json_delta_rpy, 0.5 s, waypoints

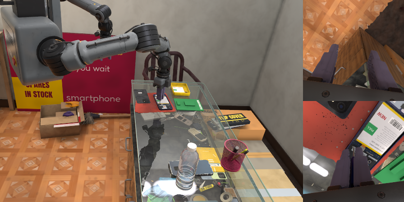R 548 -256 1018, 1 0 -100, 93 38 1, 9. L 474 253 1061, 0 -1 -100, 100 0 0, 50. Base. Camera -258 -1244 1723, 52 69 -50, 82 -56 9

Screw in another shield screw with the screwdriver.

{"right": {"position": {"x": -1.1, "y": 0.6, "z": 4.0}, "rotation": {"roll": 0.0, "pitch": 0.1, "yaw": -0.1}, "grip": 0.00}, "left": {"position": {"x": -0.2, "y": 0.1, "z": 0.0}}, "base": {"forward": -0.1, "left": 0.0, "turn_left": 0.0}}
